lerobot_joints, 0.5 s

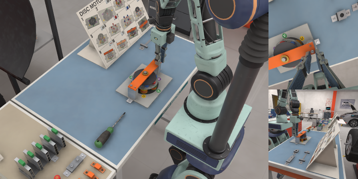R joints 6 16 -28 131 13 36 -39, 328 -186 97, 0 0 -100, -10 -99 0, 17. Torso joints 389. Base. Camera -149 731 1039, 37 -55 -75, -82 -57 1
{"j1.pos": 6.2, "j2.pos": 16.1, "j3.pos": -28.4, "j4.pos": 130.5, "j5.pos": 13.2, "j6.pos": 36.0, "j7.pos": -38.5, "grip.pos": 12, "t1.pos": 389.0, "forward.pos": 0.0, "left.pos": 0.0, "turn_left.pos": 0.0}

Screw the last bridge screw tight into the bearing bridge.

{"j1.pos": 18.6, "j2.pos": 15.7, "j3.pos": -15.4, "j4.pos": 129.2, "j5.pos": 7.0, "j6.pos": 36.0, "j7.pos": -97.1, "grip.pos": 12, "t1.pos": 388.2, "forward.pos": -0.1, "left.pos": -0.2, "turn_left.pos": 0.0}
